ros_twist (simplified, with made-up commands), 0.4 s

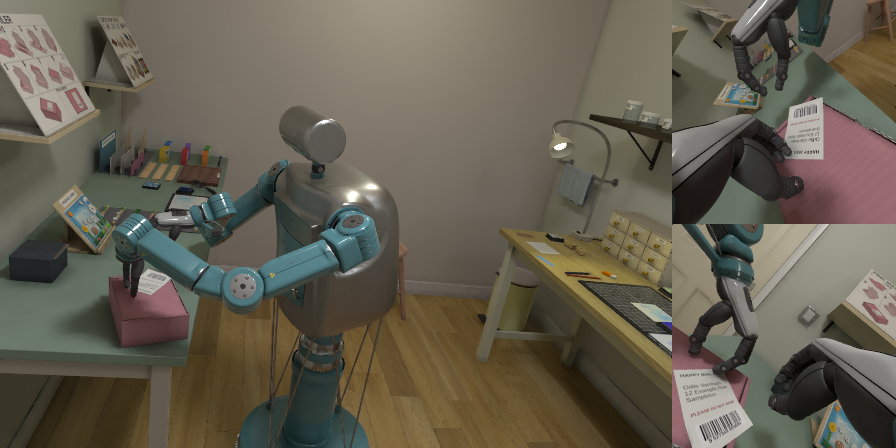R 514 -129 946, 50 -3 -87, 86 -11 50, 15, tips 15 32 124, 21 62 125, 4 62 126. L 572 -20 887, 0 0 -100, 0 100 0, 33, tips 15 -23 124, 21 -71 125, 5 -71 125. Base. Camera 733 1229 1570, -47 -81 -34, -88 45 16

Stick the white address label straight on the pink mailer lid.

right_twist: {linear: {x: 0.000, y: 0.000, z: 0.000}, angular: {x: 0.00, y: 0.00, z: 0.00}}
right_gripper: {position: 0.015}
right_thumb: {thumb_x: 0.000, thumb_y: 0.000, thumb_z: 0.000}
right_index: {index_x: 0.000, index_y: 0.000, index_z: 0.000}
right_middle: {middle_x: 0.000, middle_y: 0.000, middle_z: 0.000}
left_twist: {linear: {x: -0.152, y: -0.008, z: 0.010}, angular: {x: -0.01, y: 0.00, z: 0.09}}
left_gripper: {position: 0.033}
left_thumb: {thumb_x: 0.000, thumb_y: 0.000, thumb_z: 0.000}
left_index: {index_x: 0.000, index_y: 0.000, index_z: 0.000}
left_middle: {middle_x: -0.003, middle_y: 0.001, middle_z: 0.000}
cmd_vel: {linear: {x: 0.000, y: 0.000}, angular: {z: 0.000}}
